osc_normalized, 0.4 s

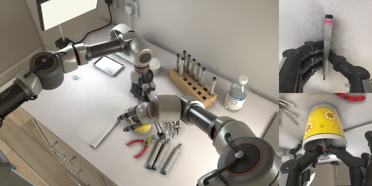R 545 -81 102, 26 51 -82, -89 46 0, 4, tips 0 -13 144, 23 78 145, 0 9 146, -23 78 145. L 693 3 17, 0 0 -100, 38 -92 0, 5, tips 0 13 144, 23 -10 146, 0 -10 146, -23 -9 146. Base. Camera 81 -385 910, 52 35 -78, 51 -86 -4

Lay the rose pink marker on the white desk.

[0.003, 0.000, 0.001, 0.000, 0.000, 0.000, 0.88, 0.000, -0.157, 0.077, 0.000, 0.000, 0.000, 0.000, 0.225, 0.142, 0.000, 0.000, 0.000, 0.000, 0.000, 0.000, 0.000, 0.000, 0.000, 0.87, 0.000, 0.155, 0.080, 0.000, -0.104, 0.043, 0.000, -0.095, 0.038, 0.000, -0.086, 0.036, 0.000, 0.000, 0.000]
